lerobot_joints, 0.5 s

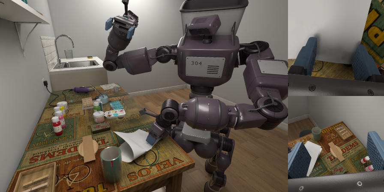R joints 25 79 58 142 -104 85 20, 495 -374 489, 94 10 -33, 22 -91 35, 94. L joints 85 20 -67 87 -109 69 -24, 582 -171 23, -10 -41 -91, -97 23 0, 60. Torso joints 137. Camera 1144 13 450, -86 -36 -35, -38 93 -2
{"right_j1.pos": 25.5, "right_j2.pos": 78.5, "right_j3.pos": 57.6, "right_j4.pos": 142.4, "right_j5.pos": -104.4, "right_j6.pos": 85.5, "right_j7.pos": 19.6, "right_grip.pos": 100, "left_j1.pos": 84.9, "left_j2.pos": 20.2, "left_j3.pos": -66.9, "left_j4.pos": 87.1, "left_j5.pos": -109.0, "left_j6.pos": 68.8, "left_j7.pos": -24.0, "left_grip.pos": 63, "t1.pos": 137.3}

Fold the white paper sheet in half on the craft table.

{"right_j1.pos": 25.5, "right_j2.pos": 78.5, "right_j3.pos": 57.8, "right_j4.pos": 142.4, "right_j5.pos": -104.3, "right_j6.pos": 85.6, "right_j7.pos": 19.6, "right_grip.pos": 100, "left_j1.pos": 86.2, "left_j2.pos": 20.7, "left_j3.pos": -66.1, "left_j4.pos": 88.0, "left_j5.pos": -108.0, "left_j6.pos": 70.1, "left_j7.pos": -23.4, "left_grip.pos": 63, "t1.pos": 137.0}
